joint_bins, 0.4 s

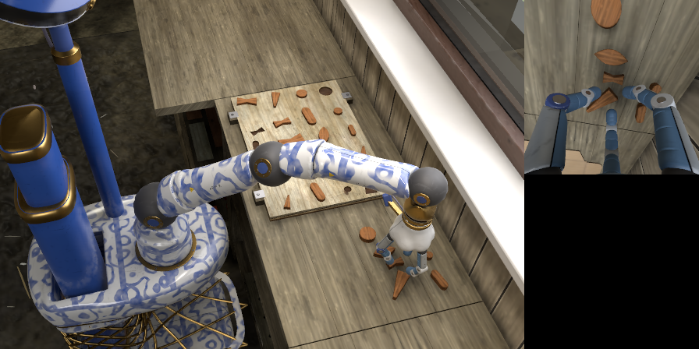R joints 18 51 -41 38 32 99 -25, 564 -303 852, 0 1 -100, 96 -29 0, 37, tips 0 -26 146, 23 13 147, -23 13 147. Torso joints 274. Base. Camera 90 -921 1943, 16 64 -75, 97 -25 0

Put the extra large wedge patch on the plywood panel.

137 135 133 124 127 125 107 66 128 128 128 128 128 128 128 128 128 128 128 128 128
